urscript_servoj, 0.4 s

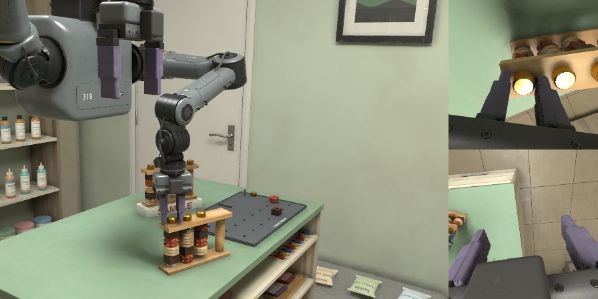R joints -30 146 26 78 -82 49 110, 511 -428 515, 0 0 -100, 0 -100 0, 94. L joints 90 0 -109 101 -71 -4 147, 350 -52 151, 0 0 -100, 70 72 0, 33. Torso joints 659. Base. Camera 926 -977 563, -41 89 -20, 90 43 4
servoj([-0.5296, 2.5500, 0.4592, 1.3662, -1.4360, 0.8483, 1.9235]) # right
rq_move(0) # right
servoj([1.5734, -0.0069, -1.9098, 1.7623, -1.2392, -0.0626, 2.5601]) # left
rq_move(166) # left
set_torso([0.659])
set_base([0.000, 0.000, 0.0000])

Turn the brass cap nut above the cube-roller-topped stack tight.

servoj([1.5709, -0.0059, -1.9078, 1.7607, -1.2416, -0.0627, 2.5689]) # left
rq_move(255) # left
set_base([0.000, 0.000, 0.0002])
